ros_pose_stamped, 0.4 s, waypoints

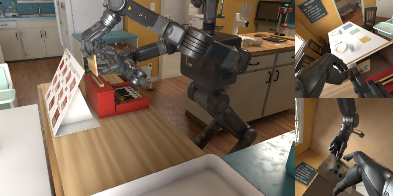R 596 -5 1146, 100 1 0, 0 1 100, 96, tips 15 -11 123, 24 102 125, 6 104 125, -10 40 66, -22 39 60. L 620 26 1183, -1 -22 -98, -100 1 1, 1, tips 15 -39 124, 24 -55 125, 6 -55 125, -10 -42 56, -22 -41 51. Base. Camera 835 928 1416, -41 -81 -42, -89 45 1
right_pose: {position: {x: 0.5963, y: -0.0046, z: 1.1456}, orientation: {x: 0.496, y: 0.503, z: 0.500, w: 0.501}}
right_gripper: {position: 0.0960}
right_thumb: {thumb_x: 0.0150, thumb_y: -0.0108, thumb_z: 0.1230}
right_index: {index_x: 0.0237, index_y: 0.1024, index_z: 0.1254}
right_middle: {middle_x: 0.0058, middle_y: 0.1045, middle_z: 0.1251}
right_ring: {ring_x: -0.0103, ring_y: 0.0401, ring_z: 0.0659}
right_little: {little_x: -0.0216, little_y: 0.0392, little_z: 0.0597}
left_pose: {position: {x: 0.6198, y: 0.0257, z: 1.1834}, orientation: {x: 0.701, y: -0.705, z: 0.075, w: 0.080}}
left_gripper: {position: 0.0012}
left_thumb: {thumb_x: 0.0149, thumb_y: -0.0389, thumb_z: 0.1242}
left_index: {index_x: 0.0241, index_y: -0.0550, index_z: 0.1254}
left_middle: {middle_x: 0.0059, middle_y: -0.0553, middle_z: 0.1251}
left_ring: {ring_x: -0.0100, ring_y: -0.0423, ring_z: 0.0562}
left_little: {little_x: -0.0217, little_y: -0.0415, little_z: 0.0513}
base: {forward: 0.0000, left: 0.0000, turn_left: 0.000}

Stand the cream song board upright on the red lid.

right_pose: {position: {x: 0.5518, y: -0.0076, z: 1.1452}, orientation: {x: 0.505, y: 0.523, z: 0.492, w: 0.478}}
right_index: {index_x: 0.0240, index_y: 0.1047, index_z: 0.1246}
right_middle: {middle_x: 0.0059, middle_y: 0.1051, middle_z: 0.1250}
right_ring: {ring_x: -0.0104, ring_y: 0.0401, ring_z: 0.0660}
right_little: {little_x: -0.0214, little_y: 0.0392, little_z: 0.0593}
left_pose: {position: {x: 0.6197, y: 0.0258, z: 1.1836}, orientation: {x: 0.701, y: -0.704, z: 0.075, w: 0.080}}
left_gripper: {position: 0.0000}
left_thumb: {thumb_x: 0.0170, thumb_y: -0.0534, thumb_z: 0.1187}
left_index: {index_x: 0.0223, index_y: -0.0474, index_z: 0.1226}
left_middle: {middle_x: 0.0055, middle_y: -0.0489, middle_z: 0.1218}
left_ring: {ring_x: -0.0105, ring_y: -0.0418, ring_z: 0.0566}
left_little: {little_x: -0.0213, little_y: -0.0415, little_z: 0.0513}
